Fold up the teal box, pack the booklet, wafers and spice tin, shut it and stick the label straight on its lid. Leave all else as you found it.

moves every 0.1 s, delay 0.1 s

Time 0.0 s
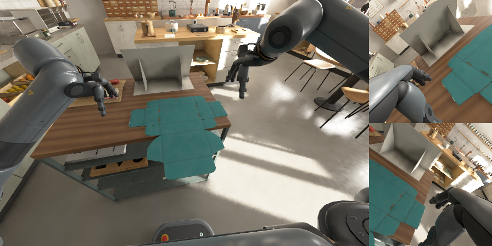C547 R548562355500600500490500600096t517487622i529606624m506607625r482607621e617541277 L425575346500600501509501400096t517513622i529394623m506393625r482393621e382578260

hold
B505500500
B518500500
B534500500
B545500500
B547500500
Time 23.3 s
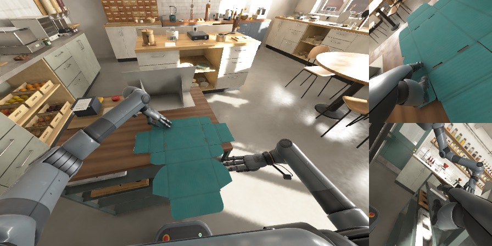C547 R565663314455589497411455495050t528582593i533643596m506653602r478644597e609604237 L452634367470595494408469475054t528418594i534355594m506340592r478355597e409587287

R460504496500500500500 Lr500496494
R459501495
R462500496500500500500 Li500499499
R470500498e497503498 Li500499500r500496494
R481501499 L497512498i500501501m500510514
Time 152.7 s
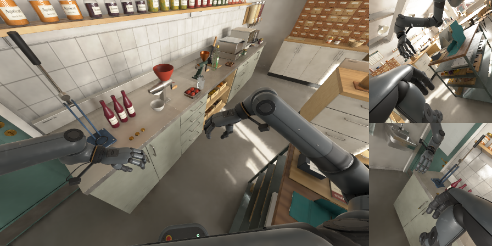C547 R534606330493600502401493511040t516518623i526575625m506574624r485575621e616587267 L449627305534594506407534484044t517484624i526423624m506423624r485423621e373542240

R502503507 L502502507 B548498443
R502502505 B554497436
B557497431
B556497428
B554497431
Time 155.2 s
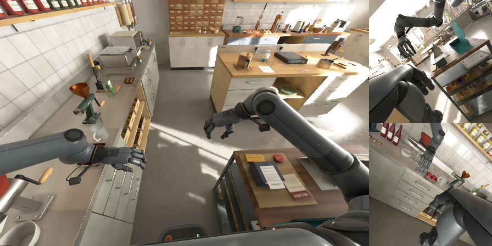C547 R534606329493600501401493512040t516518623i526575625m506574624r485575621e615587263 L449628304534594505407534484044t517484624i526423624m506423624r485423621e373542237

B529499485
B519499489
hold
R499498496 B502500496
B500500490
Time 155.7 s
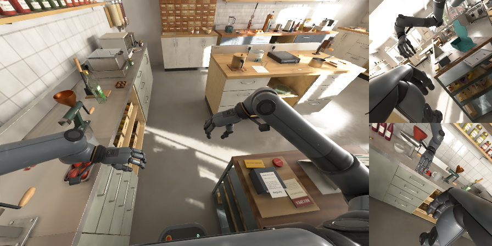C547 R534606330493600501401493512040t516518623i526575625m506574624r485575621e615587263 L449628304534594505407534484044t517484624i526423624m506423624r485423621e373542237

B501500481
B501500473
R502502503 B502500467
R502501501 B503500461
B503499456
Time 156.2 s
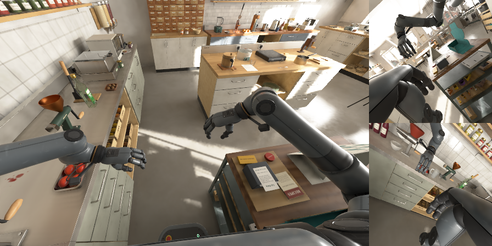C547 R534606330493600501401493512040t516518623i526575625m506574624r485575621e615587264 L449628304534594505407534484044t517484624i526423624m506423624r485423621e373542238

R501499498 B503499451
B503499446
L501500500 B504499441
B504499436
B504499432
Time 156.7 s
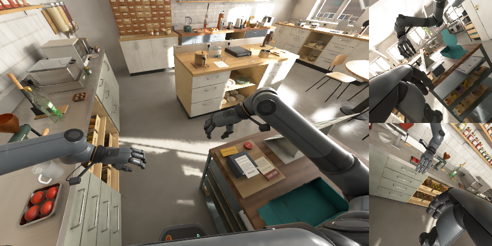C547 R534606330493600501401493512040t516518623i526575625m506574624r485575621e615587264 L450628304534594505407534484044t517484624i526423624m506423624r485423621e373542238

B504499428
B505499424
B505499421
R501500500 B505499418
L501500501 B505499417
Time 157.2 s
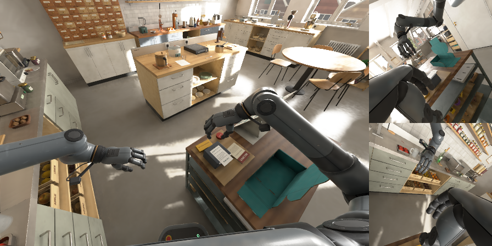C547 R534606330493600501401493512040t516518623i526575625m506574624r485575621e615587264 L449628304534594505407534484044t517484624i526423624m506423624r485423621e373542238

B505499415
B505499415
B505499415
B505499415
B505499416
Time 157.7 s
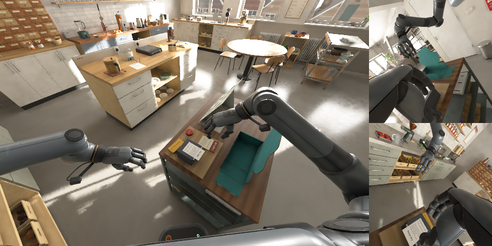C547 R534606330493600501401493512040t516518623i526575625m506574624r485575621e615587264 L450628304534594505407534484044t517484624i526423624m506423624r485423621e373542238

B505499417
B504499420
B504499422
B504498425
B504498428
